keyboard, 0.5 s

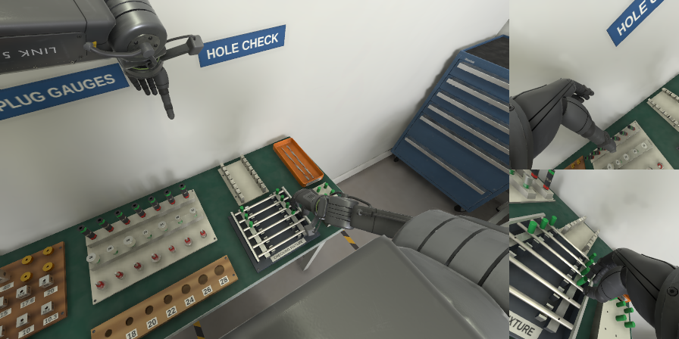R 140 648 347, -5 99 10, -49 -11 86, 14, tips 13 26 105, 19 52 105, 4 52 105, -8 34 55, -18 33 50. L -188 278 401, 0 100 0, 48 0 -88, 81, tips 13 10 103, 18 -89 104, 3 -90 105, -11 -90 102, -24 -88 86. Base. Head -29 52. Camera 1556, 0 79 62, 100 0 0

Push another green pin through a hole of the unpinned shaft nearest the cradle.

R> d1 f21 middle 1 1 0
